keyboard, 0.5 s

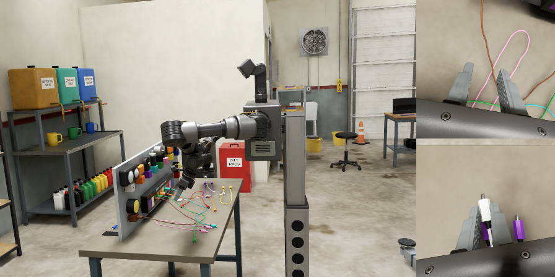R -56 729 2564, -6 80 60, 100 1 9, 14. L -188 600 1756, -49 87 8, 15 0 99, 33. Base. Camera 1584, -1 17 98, 100 5 0

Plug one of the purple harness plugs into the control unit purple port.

R> d17 f30 w16 e6 z19
